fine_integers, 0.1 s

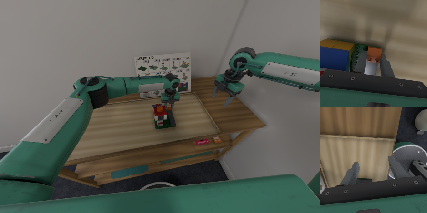R 513 -352 191, 0 1 -100, -94 -33 0, 70. L 625 -114 33, -1 0 -100, 7 -100 0, 30. Base. Camera 135 -10 570, 68 -6 -73, -9 -100 0
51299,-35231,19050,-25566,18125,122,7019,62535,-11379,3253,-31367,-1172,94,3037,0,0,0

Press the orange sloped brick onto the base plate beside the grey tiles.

51246,-35223,19103,-25563,18122,109,7019,62454,-11357,3236,-31354,-1168,123,4537,-16,8,3
